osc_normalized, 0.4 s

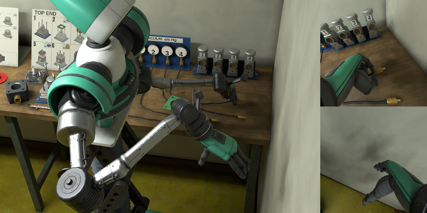R 444 -280 422, 0 0 -100, 100 0 0, 96, tips 15 -12 123, 21 106 124, 4 106 125, -13 107 122, -28 104 102. L 415 478 26, 37 0 -93, 17 -98 7, 0, tips 18 -36 106, 20 -54 108, 6 -44 63, -10 -41 57, -21 -41 52. Base. Camera 524 -1168 1382, -21 74 -64, 97 24 -4

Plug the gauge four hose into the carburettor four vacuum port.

[0.000, 0.000, 0.000, 0.000, 0.000, 0.000, -1.00, 0.000, 0.000, 0.000, 0.000, 0.000, 0.000, 0.000, 0.000, 0.000, 0.000, 0.000, 0.000, 0.000, 0.000, 0.000, 0.077, 0.143, 0.118, -0.264, -0.265, 0.550, 0.99, 0.000, 0.000, 0.000, 0.000, 0.000, 0.000, 0.000, 0.000, 0.000, -0.007, -0.004, -0.004, -0.002, -0.005, -0.006, 0.000, 0.000, 0.000]
